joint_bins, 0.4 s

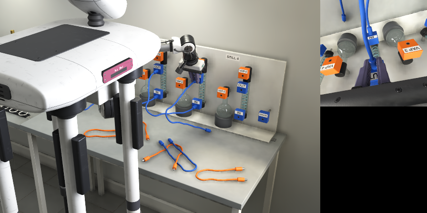R joints -48 98 83 103 -79 -81 -57, 825 -41 247, 42 -1 -91, 1 100 -1, 14. Torso joints 678. Base. Camera -819 -816 999, 77 46 -44, 51 -86 1

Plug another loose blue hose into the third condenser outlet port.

123 131 128 139 127 129 122 0 128 128 128 128
